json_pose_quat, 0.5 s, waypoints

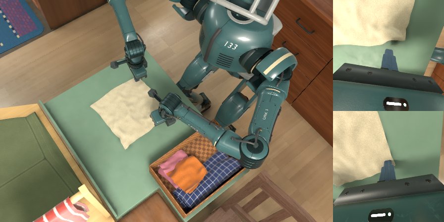R 368 -170 13, 0 0 -100, -17 -99 -1, 0. L 403 61 47, -2 -18 -98, -99 14 -1, 0. Base. Camera 734 437 1212, -28 -31 -91, -79 61 4
{"right": {"position": [0.368, -0.170, 0.013], "rotation": [0.003, -0.996, 0.085, -0.001], "gripper": 0.000}, "left": {"position": [0.403, 0.061, 0.047], "rotation": [0.064, 0.651, -0.754, 0.063], "gripper": 0.000}, "base": [0.000, 0.000, 0.000]}

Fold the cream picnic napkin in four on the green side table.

{"right": {"position": [0.368, -0.171, 0.011], "rotation": [0.002, -0.996, 0.086, 0.000]}, "left": {"position": [0.401, 0.060, 0.047], "rotation": [0.082, 0.704, -0.702, 0.069]}}
